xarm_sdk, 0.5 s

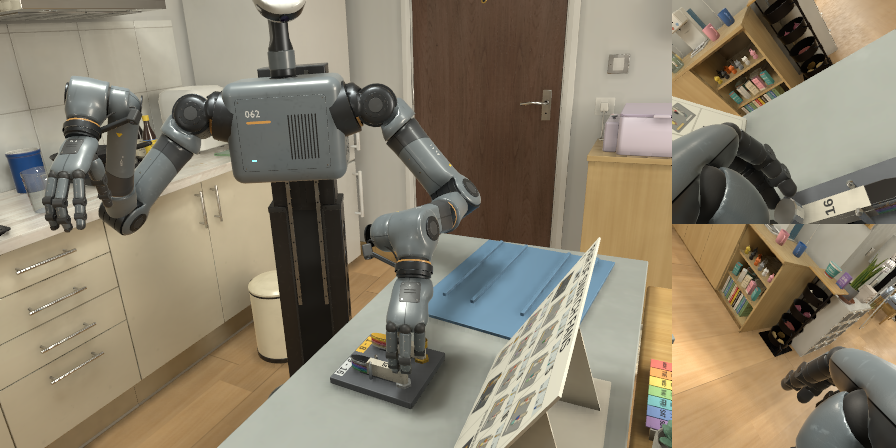R 480 -301 325, 0 1 -100, 100 0 0, 96, tips 17 -13 122, 29 106 123, 6 107 125, -18 107 121. L 575 253 68, 0 0 -100, -99 15 0, 31, tips 16 -23 124, 26 -70 125, 6 -71 125, -13 -41 66. Base. Camera 1338 241 596, -93 -10 -34, -8 99 -7
right.set_servo_cartesian([479.6, -300.8, 325.0, -179.8, -0.3, 89.7])
right.set_gripper_position(850)
right.move_thumb(16.9, -12.7, 121.9)
right.move_index(29.1, 106.0, 123.5)
right.move_middle(5.6, 107.0, 124.6)
right.move_ring(-18.0, 106.8, 121.1)
left.set_servo_cartesian([575.4, 253.4, 68.0, 180.0, -0.1, -98.9])
left.set_gripper_position(271)
left.move_thumb(16.5, -23.3, 123.6)
left.move_index(25.6, -70.3, 124.7)
left.move_middle(5.6, -70.6, 124.8)
left.move_ring(-13.1, -40.6, 66.3)
base.move(0.0, 0.0, 0.0)

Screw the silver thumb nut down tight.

right.set_servo_cartesian([479.9, -301.0, 324.7, -179.8, -0.3, 89.7])
right.move_thumb(16.8, -12.7, 121.9)
left.set_servo_cartesian([579.5, 250.3, 67.9, 180.0, -0.1, -40.2])
left.set_gripper_position(272)
left.move_thumb(16.5, -23.1, 123.6)
left.move_index(26.1, -70.3, 124.7)
left.move_middle(5.6, -70.5, 124.8)
left.move_ring(-13.3, -40.6, 66.8)
base.move(0.0, 0.1, 0.0)
